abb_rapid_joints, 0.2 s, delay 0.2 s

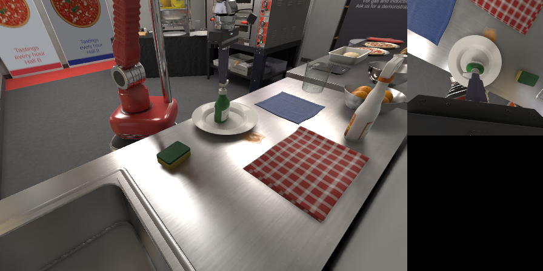R joints -64 13 88 0 79 0, 255 476 178, 0 0 -100, 90 -44 0, 0. Camera 950 477 433, -80 -9 -59, -10 100 -2
MoveAbsJ [-63.6,13.0,88.0,0.2,79.0,-0.5], vmax, fine, tool0;
g_MoveTo 0.0;

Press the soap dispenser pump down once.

MoveAbsJ [-63.6,13.4,90.3,0.2,76.2,-0.5], vmax, fine, tool0;
g_MoveTo 0.2;
